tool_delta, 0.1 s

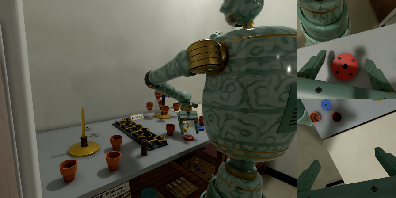R 466 -2 1202, 0 100 1, -50 -1 87, 110. L 253 360 884, 10 82 -56, -99 1 -16, 80. Base. Camera 408, 1 20 98, 100 -4 0

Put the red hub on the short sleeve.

R500500500 L489503508500500499497 B500500500
